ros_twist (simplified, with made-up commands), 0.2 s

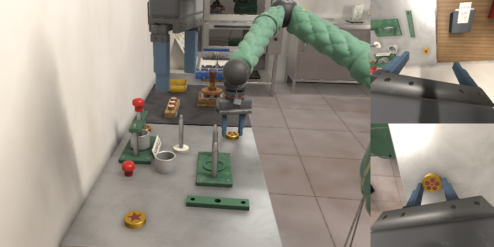R 583 -46 19, 0 0 -100, 86 52 0, 47. L 566 498 351, 0 0 -100, 0 100 0, 110. Camera 360 1013 491, 32 -87 -38, -94 -35 1

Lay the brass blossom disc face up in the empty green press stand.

right_twist: {linear: {x: -0.002, y: 0.037, z: 0.102}, angular: {x: 0.00, y: 0.01, z: -0.03}}
right_gripper: {position: 0.037}
left_twist: {linear: {x: 0.002, y: -0.001, z: -0.001}, angular: {x: 0.00, y: 0.00, z: 0.00}}
left_gripper: {position: 0.110}
